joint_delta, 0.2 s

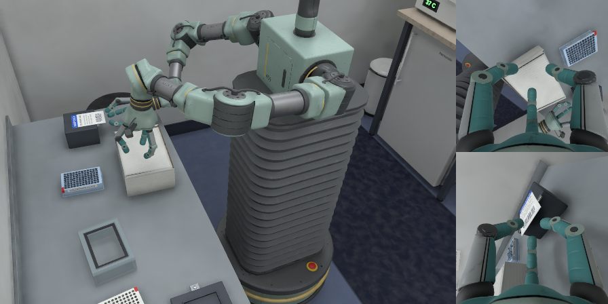R joints 59 55 -99 112 -8 -80 -45, 600 -301 895, 98 -7 -17, -17 2 -98, 33, tips 0 -25 147, 21 12 146, -21 12 146. L joints 103 17 -99 83 126 -99 -89, 576 55 1018, 14 -1 -99, 99 -7 14, 53, tips 0 34 146, 30 -17 146, -30 -17 146. Torso joints 366. Base. Camera 737 1014 1842, -32 -68 -66, -92 39 4

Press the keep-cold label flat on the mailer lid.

R512488501467500528496494t500504500i497499501m503498500 L500500500500500500500499t500500500i500500500m500500500 B500500500
